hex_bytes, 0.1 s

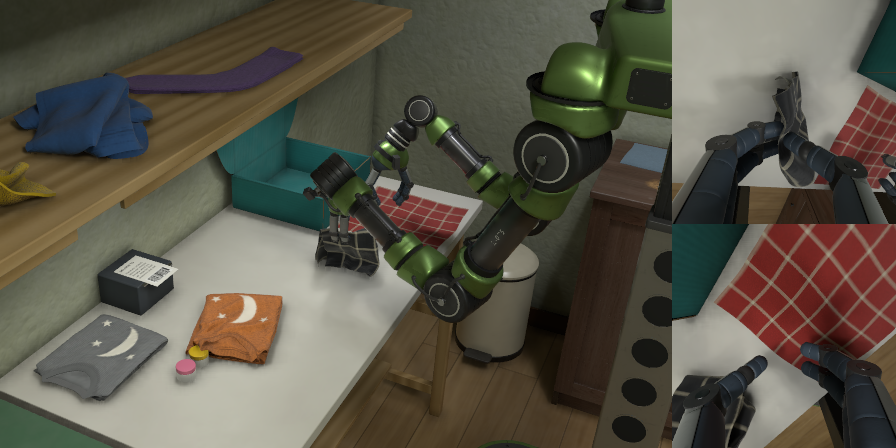R 155 938 1782, 0 100 0, 95 0 31, 36, tips 0 -27 145, 12 26 147, -12 26 147. L 43 939 1608, 5 97 22, 21 -22 95, 0, tips 0 8 141, 12 -9 144, -12 -9 144. Base. Camera 1040, 1 49 87, 100 -3 0

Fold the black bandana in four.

800800800800800800B708008008008008008008008008007FC7908397A77FF802FFF800800800800800800800800800800800800
